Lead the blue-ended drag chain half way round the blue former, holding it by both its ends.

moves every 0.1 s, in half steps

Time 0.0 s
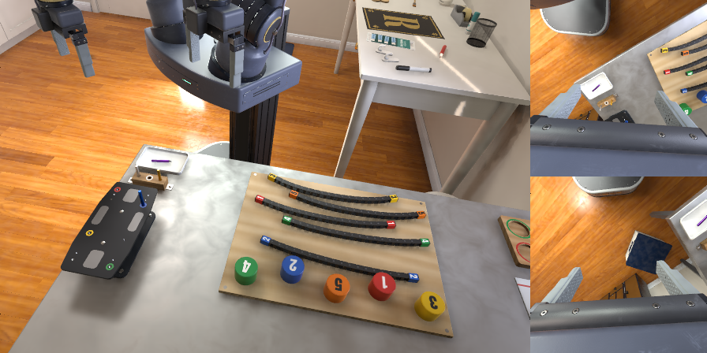C545 R400603430500600500571500430110e397513502 L480587404500600500571500430110e527503462

R500498503500500500460 L500498503500500500460
R515500497500504497460 L507504492500506500460
R536504488500512490460 L517514475500514503460
R559510476501518484500 L525526457499522506500
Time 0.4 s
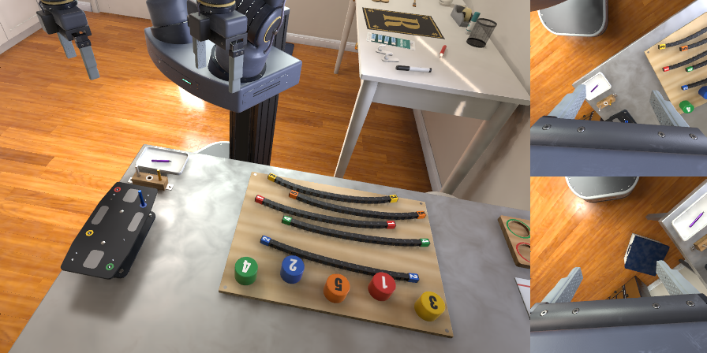C545 R405604428505600500567497426106e398513501 L482589400499600500566501425088e526503461

R578512467500524480500 L531534445498530507460
R590514463501528477460 L537538435498534507460
R593512464499530476460 L538540434498536507462
R591512462499530476464 L537540433496536505500
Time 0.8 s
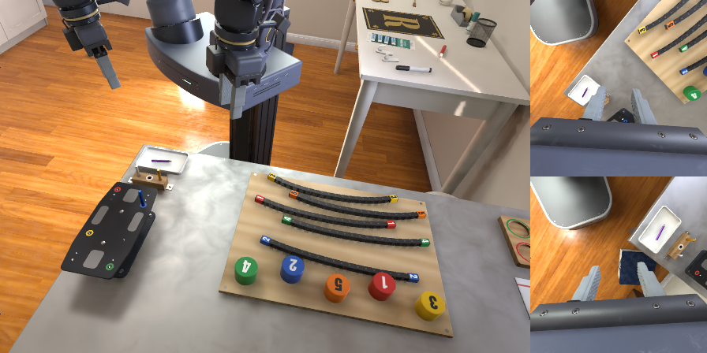C545 R424607420521598499549488414048e401517493 L490598386494600500545503411030e520503452

R591512462501528477500 L537538435496536505500
R591512462499528476500 L537538435498536507500
R589512462499528476500 L537538435498534507500
R589510462499530476500 L537538435498534507500
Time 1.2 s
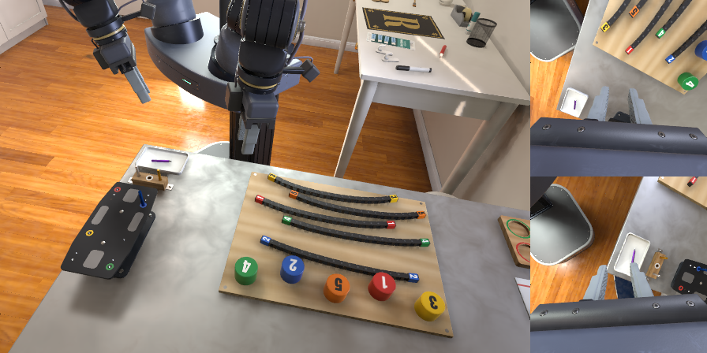C545 R442610413535593494530483406033e405521486 L497605373489599502524504403028e513505438

R589510462501528477500 L538538437496536505500
R590510461501528474500 L538538434496536505500
R587510460499528476500 L537538435498536507500
R586510461499530476500 L535538437498536507500
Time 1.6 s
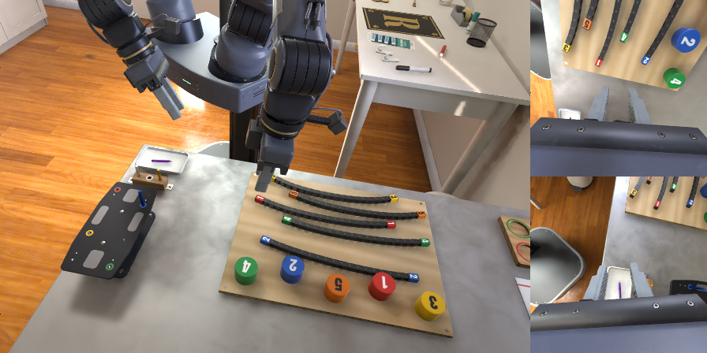C545 R463612403550585485503481402033e410526479 L506615357485599504494503400028e511513423

R589510462499530476500 L536542438498536507500
R583510464501528477500 L532544446498532507500
R577508466500524480500 L527548455496530505500
R563506471500522483500 L517546470496526505500
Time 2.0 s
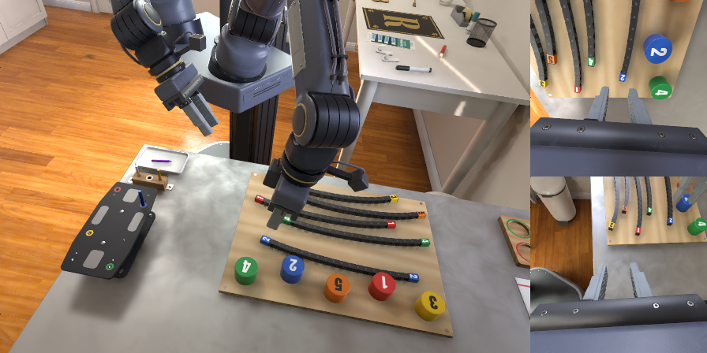C545 R481615395559577475480484403033e416532473 L513626346482598507470501405028e513525409

R551504478499518486500 L511542484498520504500
R532502486498510491500 L504528495498514501500
R513500498499504496500 L500510500
hold
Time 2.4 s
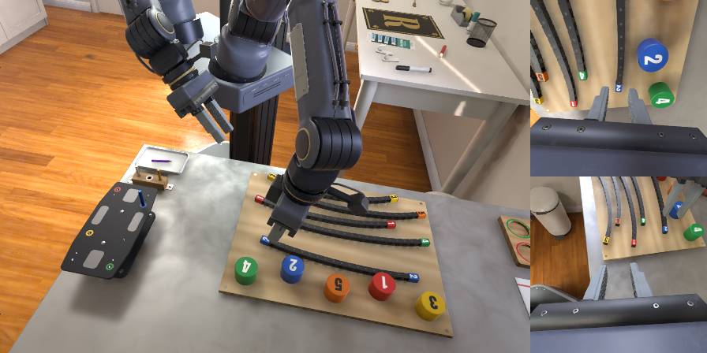C545 R487616392562573471473485405033e419535471 L513631344481598508462500407028e514530405

hold
R500498503
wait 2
R501498504 L501496504
hold
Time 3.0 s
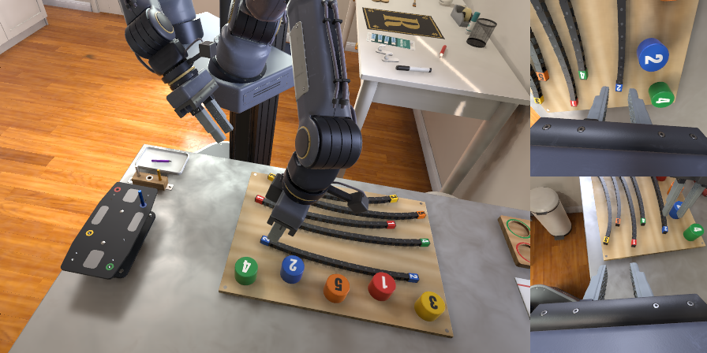C545 R487616392562573471473485405033e419535471 L513630344481598508462500407028e514530405

hold
L500500503
L500510503
L501524502
R500498503 L501534502
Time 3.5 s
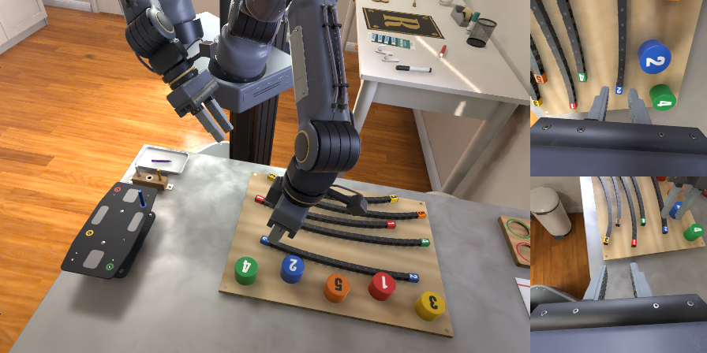C545 R487616392562573471473485405033e419535471 L513633344481598508462500407028e515531404

L501534502
L501532502
L501526502
L501516502
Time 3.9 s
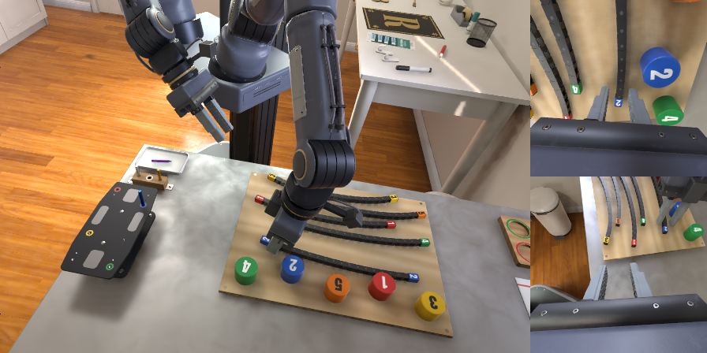C545 R487615392562573471473485405033e419535471 L514641344481598508462500407028e515535401

hold
hold
L500496503500500500472
R500498503
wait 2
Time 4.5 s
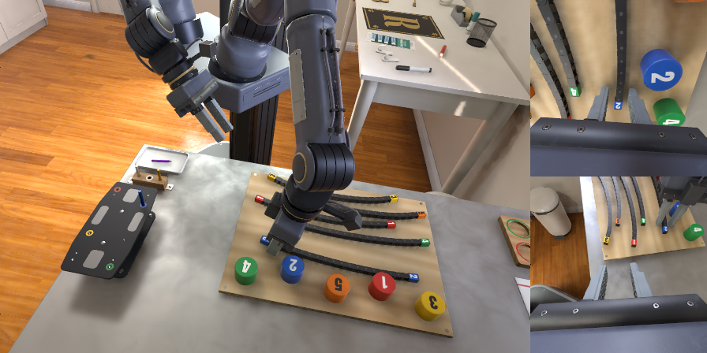C545 R487615392562573471473485405033e419534471 L514641344481598508462500407028e515536401

hold
hold
hold
hold
R503498500 L500494503
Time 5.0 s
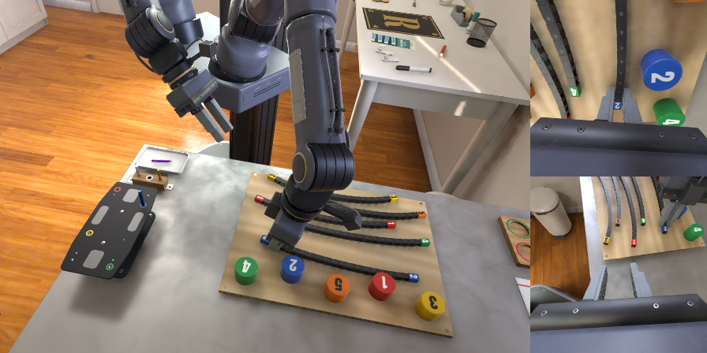C545 R487615392562573471473485405033e419534471 L514641344481598508462500407011e515536401

R518500494499506496500 L501476504
R538504484500512490500 L504454509
R558506474501520484500 L512436523498504501500
R571508468500524480500 L521434539500508500500
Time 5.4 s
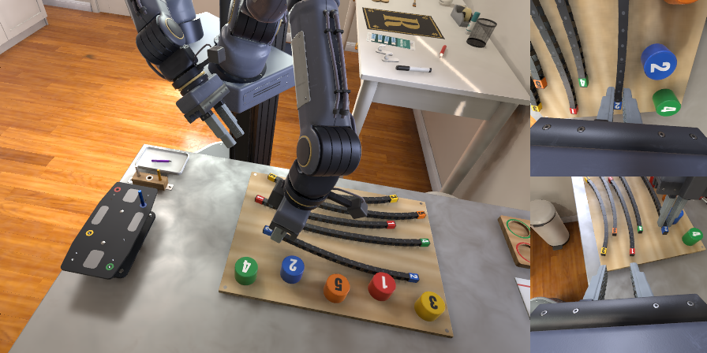C545 R494617388564569466464488408033e423538468 L515633346481598508461500408011e516530405

R578508465499526478500 L530452560500514500500
R574508463499526478500 L534474572500520500500
R572508466500524480500 L539488576500524500500
R563506471500522483500 L540496570501526502500
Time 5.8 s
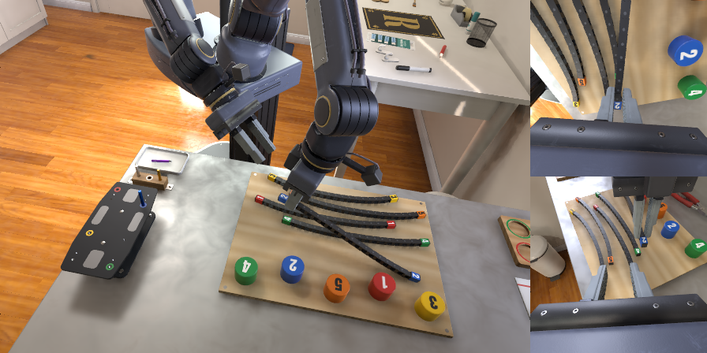C545 R510619381566560455447495416033e432546464 L522626360482598510449499414011e519521415

R551504475499518486500 L536498558503524500500
R537502483499514488500 L525498541502518499500
R518500491 L514498522500510500500
L506498511
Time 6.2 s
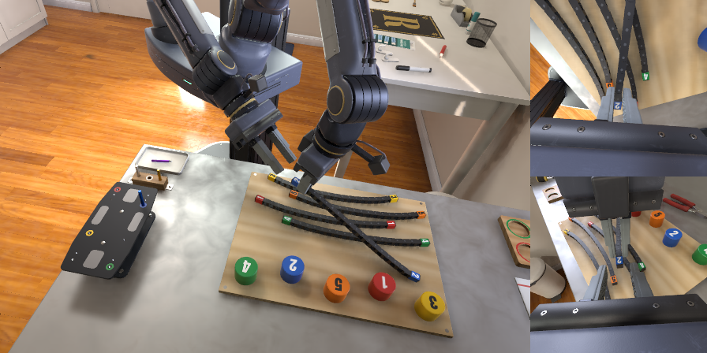C545 R519620376566555448438500421033e438551462 L528626369483598513438500421011e521518420

hold
hold
hold
R511508494500500500496
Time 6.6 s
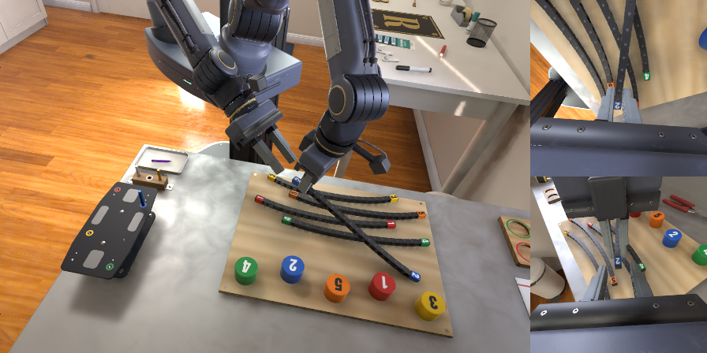C545 R519620376566554448438500422033e438551462 L528626369483598513438500422011e521518420

R522518486
R528524484
R524518485
R514510492
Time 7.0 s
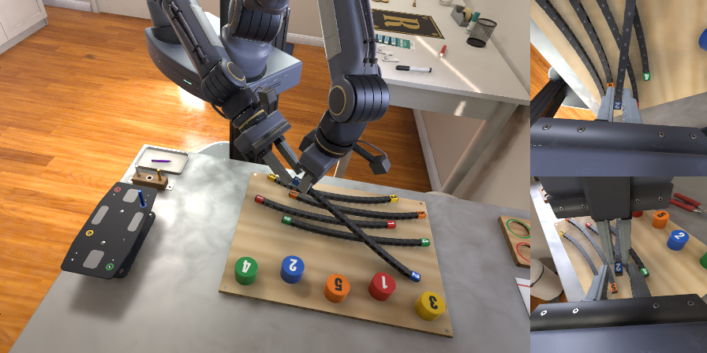C545 R524625373566555448438500421029e445558461 L528626369483598513438500422011e521518420

hold
hold
R500498503500500500471
hold
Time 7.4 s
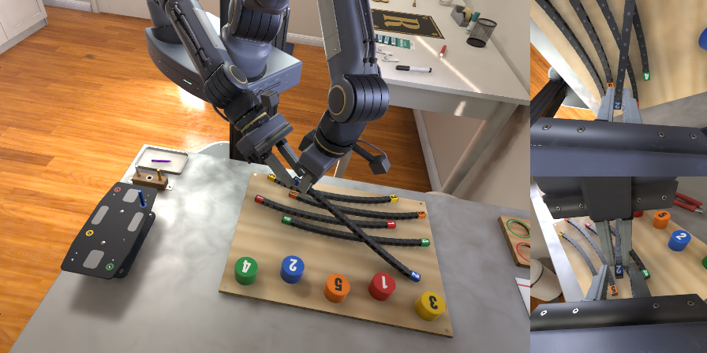C545 R524625372566555448438500421029e446559461 L528626369483598513438500422011e521518420

hold
hold
hold
hold
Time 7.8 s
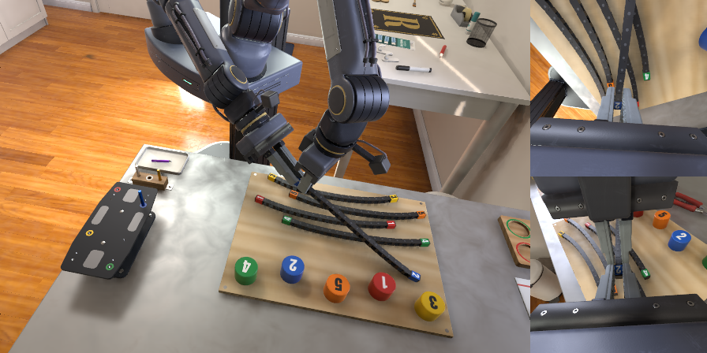C545 R524625372566555448438500421012e446559461 L528626369483598513438500422011e521518420

L500498503499500498513
hold
hold
hold
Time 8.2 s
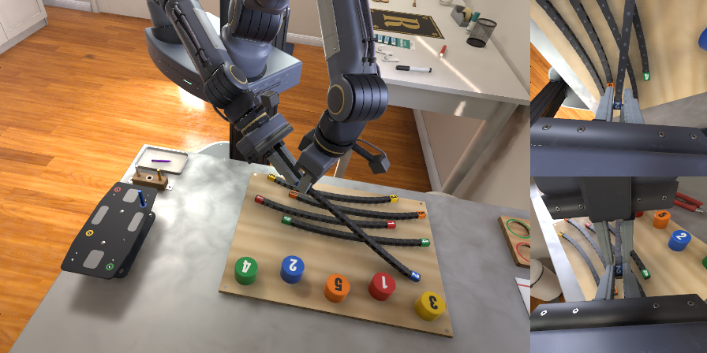C545 R524625372566555448438500421012e446559461 L528626369484598513438500422022e521518420

hold
hold
L503494500500500500504
L511480492
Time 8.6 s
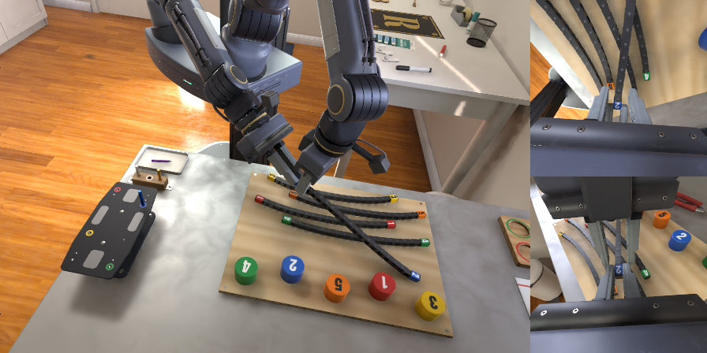C545 R524625372566555448438500421012e446559461 L528626369484598513438500422028e521518420

L527470480
L551478462496496495500
L572494446494490492500
L584504435493488490500
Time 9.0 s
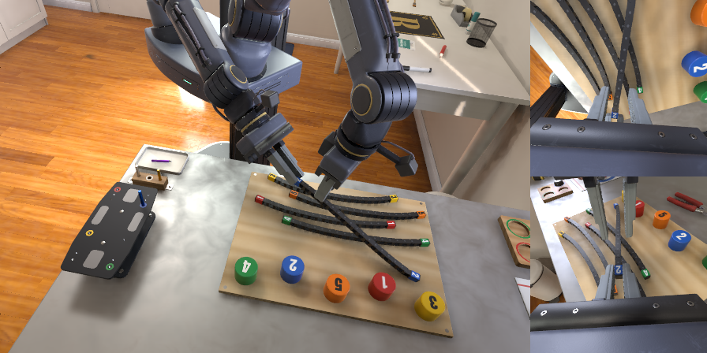C545 R524625372566555448438500421012e446559461 L538622361487599510441500420028e523521417

L584510435493488488500
L587510433493488488500
L583510434492488489500
L587512433492488489500
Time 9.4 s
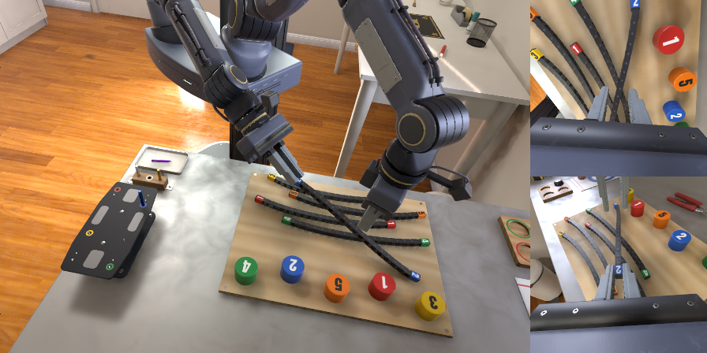C545 R524625372566555448438500421012e446559461 L557625346494600505448501415028e528534407

L582514437492488489500
L574518443492490489500
L562522452493492490500
L548524464494492492500
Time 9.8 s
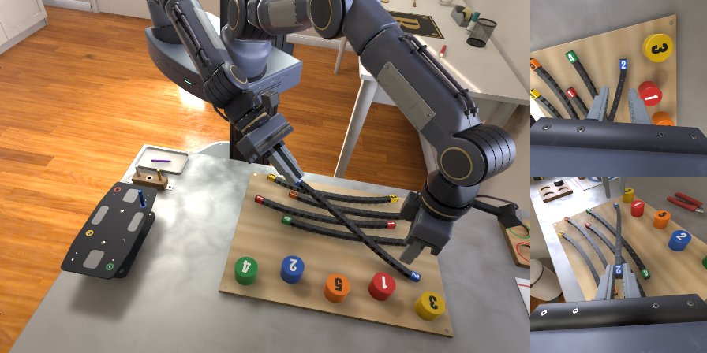C545 R524625372566555448438500421012e446559461 L573629333501600500455501411028e534551400

L533522478495494494500
L516512491
hold
hold
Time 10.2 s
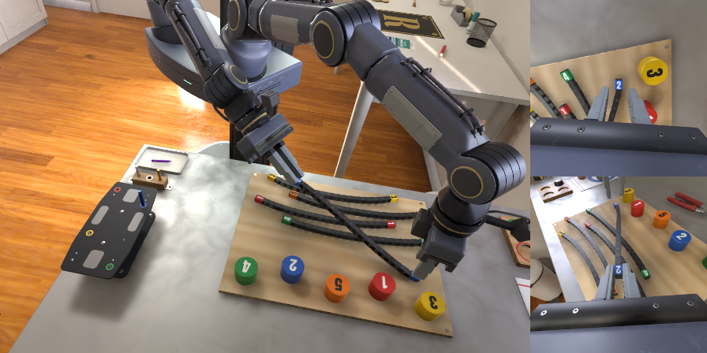C545 R524625372566555448438500421012e446559461 L577632330504600499457500410028e536559398

hold
L500516503500492500500
L501536502500484500500
L502544503500486500500
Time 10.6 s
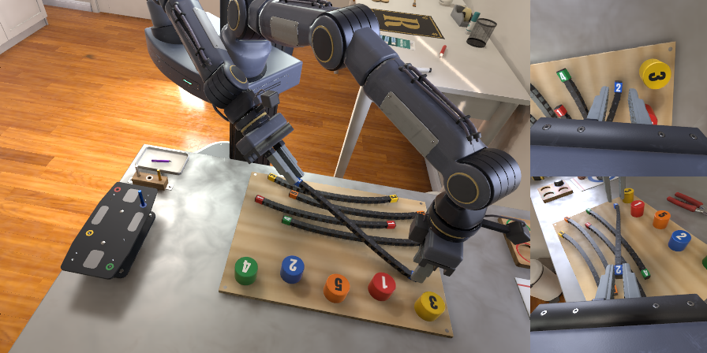C545 R524625372566555448438500421012e446559461 L577636330504600499462501407028e536562397

L502538503
L501522504497498500500
hold
hold
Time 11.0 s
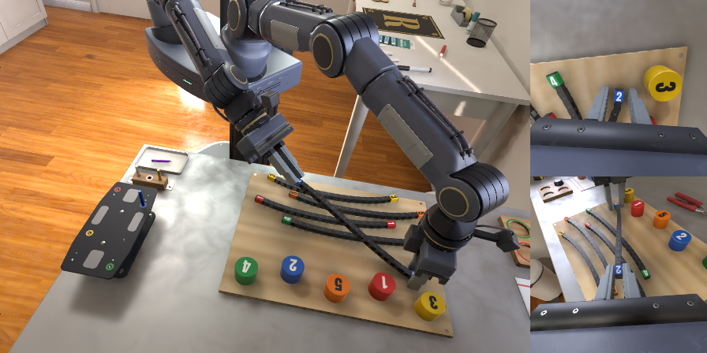C545 R524625372566555448438500421012e446559461 L578642330504600498465500406028e536564397

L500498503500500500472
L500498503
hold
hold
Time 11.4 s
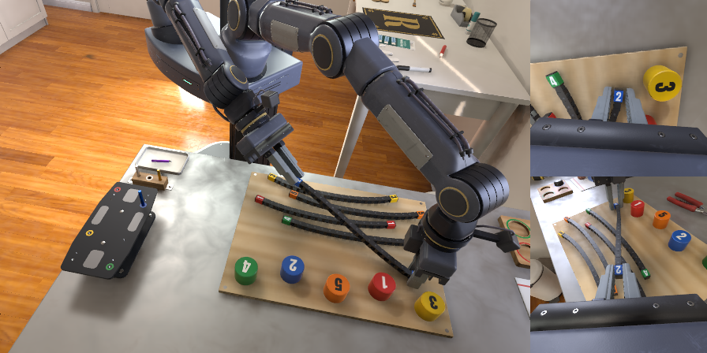C545 R524625372566555448438500421012e446559461 L578642330504600498465500406013e536564397

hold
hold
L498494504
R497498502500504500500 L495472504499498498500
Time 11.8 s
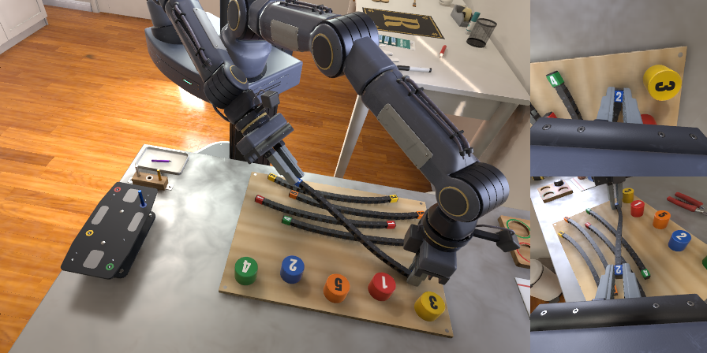C545 R524625372566555448438500422012e446559461 L578641330504600498465500406011e536564397

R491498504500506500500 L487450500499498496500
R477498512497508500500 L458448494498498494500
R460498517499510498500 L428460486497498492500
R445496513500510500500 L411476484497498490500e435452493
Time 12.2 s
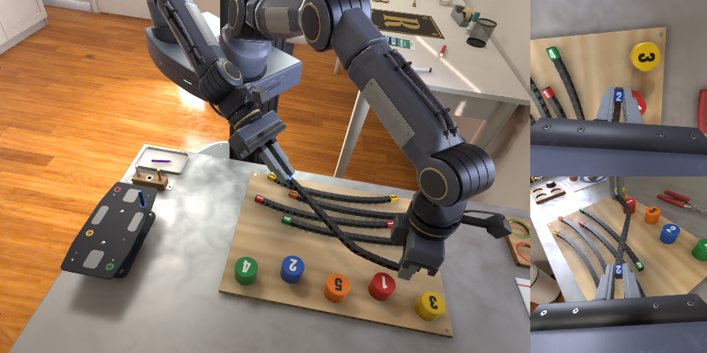C545 R518625374562554444433500426012e441555461 L567632327509600497467500406013e530553397

R437498509500510500500 L404490481497498490500e433466490
R432500506500510500500 L404500481497498492500e437478489
R426500500500510500500 L403500480497498492500
R419498498500510500500 L403498480497498492500
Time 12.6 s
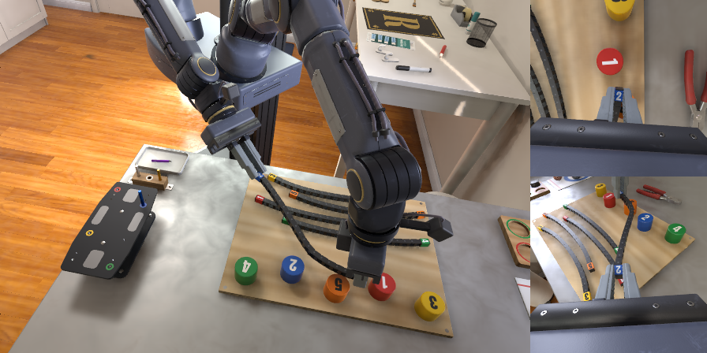C545 R503625374558554439427500431012e428552461 L546632322516599495469500405011e515546395

R415498496500510500500 L406500480497498492500
R415498493500508500500 L410500482497498492500
R420498492500508500500 L417498485497498492500
R434498494500508500500 L433498487498498494500
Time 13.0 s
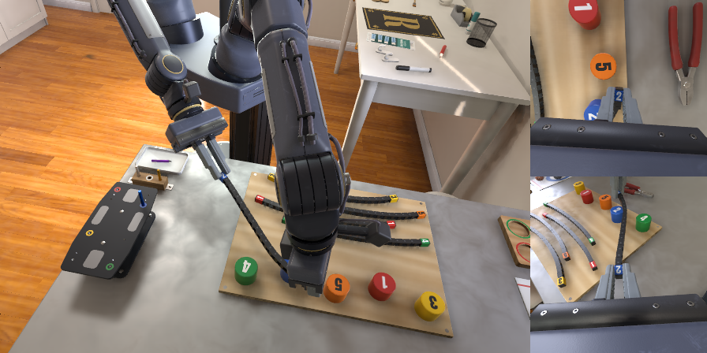C545 R487625372554554436423500436012e414551462 L529632318521598493470500405011e503545394

R449498495 L454500492499498496500
R472500499 L475498496499500498500
hold
R501498504
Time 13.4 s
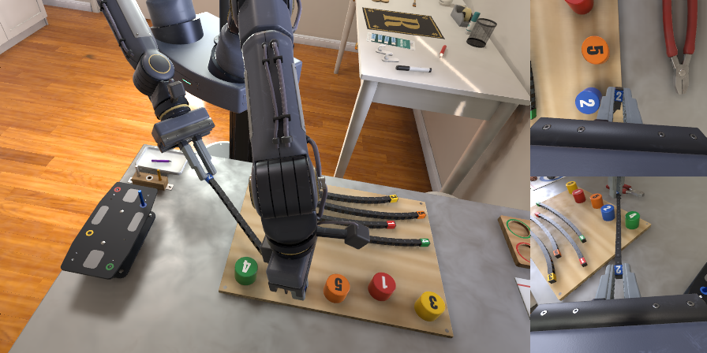C545 R480625371553554435422500437012e410551463 L523632316523597493470500404011e500546393

hold
hold
hold
hold
hold
L500498503
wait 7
L501496502499500498500
L501498502
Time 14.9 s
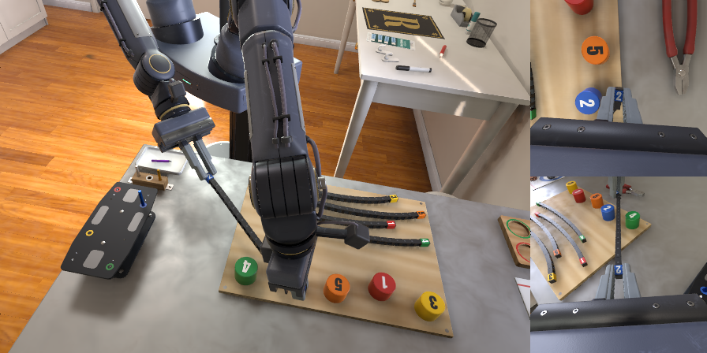C545 R480625371553554435422500437012e410551463 L523632316523597493470500405011e499546393

R500502503 L500508503500488500500
R500506503 L502522503500476500500
R500506503 L504524505500468500500
R500506503 L506518505499462498500
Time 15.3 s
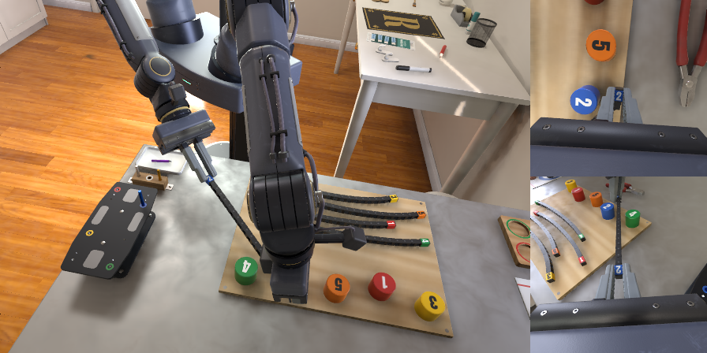C545 R480627371553554435422500437012e409552463 L523637317524597498488501401011e499550391

R500504503 L510510507497460500500
R501504502 L513508510498460501500
R501502502 L514506512500460500500
R501504502 L514504512499460498500
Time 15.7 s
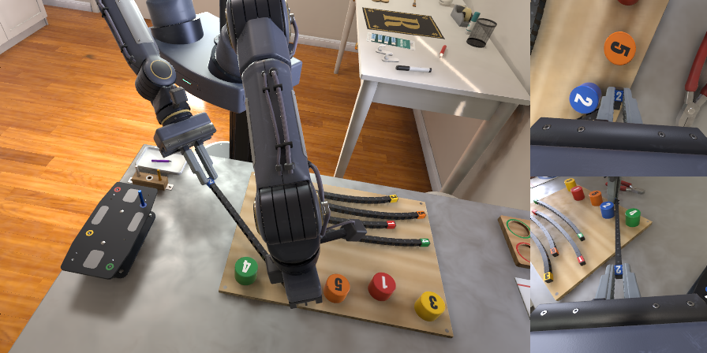C545 R481628370553554435422500437012e410554462 L525639319523597505518501402011e499555389

R500504500 L515502514499460498500
R503504500 L515500514499460498500
R503502500 L515500514500460500500
R504502499 L513500515500460500500
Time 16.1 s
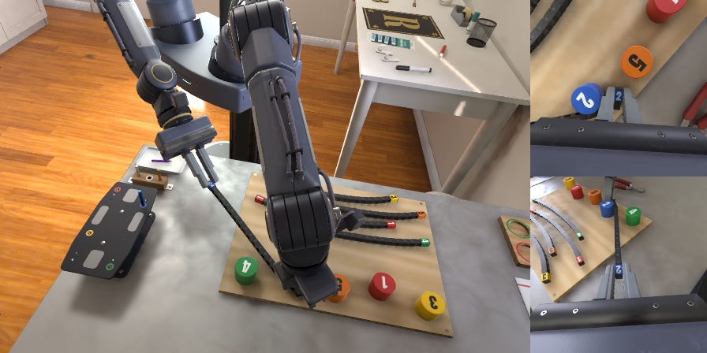C545 R481629369553554435422500437012e410555462 L528640321521597511546501411011e501559388

R503502498 L512498516499460498500
R503500498 L511498519499460498500
R505500496500502500500 L511498519500462500500
R505500496 L510498520500462500500
